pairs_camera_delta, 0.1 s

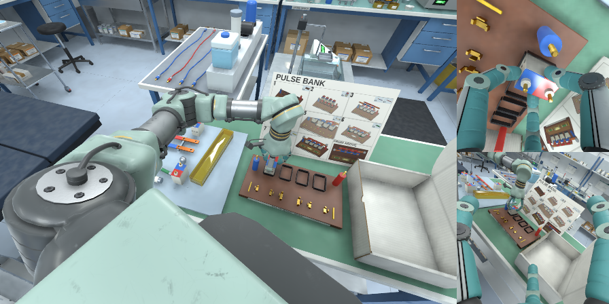R 375 224 201, -33 -66 68, 94 -18 28, 142, tips 0 -82 147, 71 41 147, -71 41 147. L 155 38 686, 3 61 79, -62 -61 49, 37, tips 0 26 146, 21 -13 146, -24 -14 146. Base. Head 39 51. Camera 630, 0 -63 -78

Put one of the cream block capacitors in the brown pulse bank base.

R: position x=+0 y=+0 z=+0 | L: position x=+0 y=+1 z=+0 rotation rx=+0.0 ry=+0.0 rz=+0.1 grip=+5 thumb thumb_x=+0 thumb_y=+2 thumb_z=+0 index index_x=+2 index_y=-1 index_z=+0 middle middle_x=-2 middle_y=-1 middle_z=+0 | base forward=+0 left=+0 turn_left=+0.0
